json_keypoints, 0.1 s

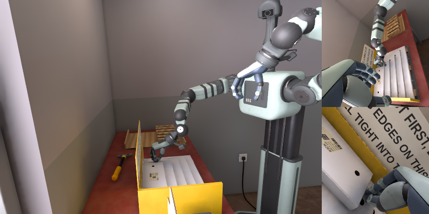R 643 -114 107, 25 -6 -97, 93 -28 26, 0, tips 11 32 104, 18 39 105, 4 41 105, -11 42 102. L 420 228 459, 1 2 -100, -35 94 1, 36, tips 12 -15 104, 18 -64 105, 3 -64 105, -10 -64 102. Base. Camera 915 689 576, -36 -91 -22, -93 37 -4
{"right": {"points": [613.2, -106.6, 223.1, 633.9, -110.8, 104.5, 652.4, -116.3, 109.6], "thumb": [11.2, 32.3, 103.9], "index": [17.9, 39.4, 104.5], "middle": [3.7, 40.5, 104.8], "ring": [-10.6, 42.3, 102.2]}, "left": {"points": [419.2, 226.2, 579.1, 410.1, 254.4, 459.5, 429.6, 202.0, 458.7], "thumb": [12.5, -15.3, 104.2], "index": [17.9, -64.0, 105.0], "middle": [3.2, -63.6, 104.8], "ring": [-10.3, -64.2, 102.3]}, "base": [0.0, 0.0, 0.000]}

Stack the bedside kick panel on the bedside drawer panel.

{"right": {"points": [610.0, -111.2, 225.8, 630.6, -115.3, 107.2, 649.1, -120.9, 112.4], "thumb": [12.3, 36.2, 103.2], "index": [18.1, 41.2, 104.6], "middle": [3.7, 39.6, 104.6], "ring": [-10.8, 42.7, 101.7]}, "left": {"points": [417.7, 225.5, 579.8, 408.8, 253.7, 460.2, 428.2, 201.5, 459.4], "thumb": [12.3, -15.4, 104.2], "index": [17.9, -63.9, 105.0], "middle": [3.8, -63.9, 104.6], "ring": [-10.3, -64.3, 102.2]}, "base": [0.1, 0.1, 0.000]}
